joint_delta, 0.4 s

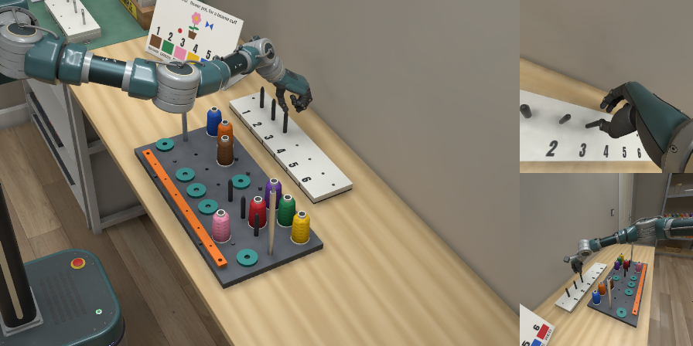R joints 76 33 -91 62 52 -53 58, 727 -198 908, 0 1 -100, 97 -23 0, 19, tips 13 30 124, 24 64 125, 6 64 125, -10 40 66, -22 39 59. Torso joints 749. Base. Camera -128 -1621 2140, 35 66 -67, 89 -45 2

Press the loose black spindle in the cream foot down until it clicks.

R510541506569488471518504t507496502i500500500m500500500r500500500l500500500 T499 B500500500
